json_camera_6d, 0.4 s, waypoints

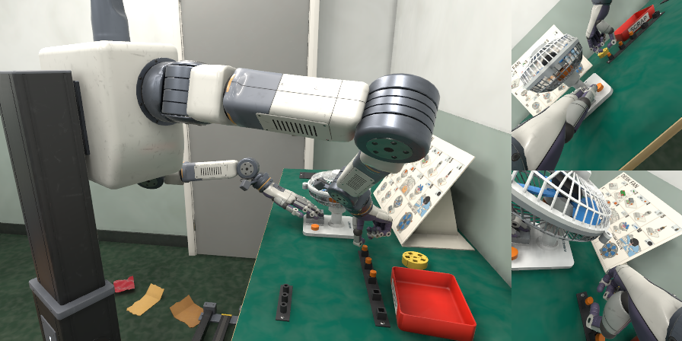R 293 191 908, 6 94 32, 79 -24 56, 11, tips 17 29 106, 18 66 108, 6 44 74, -10 40 66, -21 39 59. L 105 172 1114, 19 95 24, -94 10 34, 31, tips 56 -104 74, 27 -143 97, 4 -155 100, -18 -145 97, -40 -122 85. Base. Camera 1356, -1 -96 -29
{"right": {"position": [0.293, 0.191, 0.908], "rotation": [-0.609, -0.222, 0.762, 0.791, -0.245, 0.561], "gripper": 0.011, "thumb": [0.017, 0.029, 0.106], "index": [0.018, 0.066, 0.108], "middle": [0.006, 0.044, 0.074], "ring": [-0.010, 0.040, 0.066], "little": [-0.021, 0.039, 0.059]}, "left": {"position": [0.105, 0.172, 1.114], "rotation": [-0.300, 0.285, -0.910, -0.936, 0.099, 0.339], "gripper": 0.031, "thumb": [0.056, -0.104, 0.074], "index": [0.027, -0.143, 0.097], "middle": [0.004, -0.155, 0.100], "ring": [-0.018, -0.145, 0.097], "little": [-0.040, -0.122, 0.085]}, "base": [0.000, 0.000, 0.000]}

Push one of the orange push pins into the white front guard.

{"right": {"position": [0.295, 0.199, 0.912], "rotation": [-0.602, -0.226, 0.766, 0.797, -0.235, 0.557], "gripper": 0.011, "thumb": [0.017, 0.029, 0.106], "index": [0.017, 0.065, 0.108], "middle": [0.006, 0.044, 0.073], "ring": [-0.010, 0.041, 0.065], "little": [-0.021, 0.040, 0.059]}, "left": {"position": [0.097, 0.201, 1.125], "rotation": [-0.304, 0.265, -0.915, -0.952, -0.054, 0.301], "gripper": 0.015, "thumb": [0.056, -0.104, 0.075], "index": [0.026, -0.129, 0.110], "middle": [0.006, -0.125, 0.124], "ring": [-0.017, -0.139, 0.104], "little": [-0.040, -0.123, 0.085]}, "base": [0.000, 0.000, 0.000]}
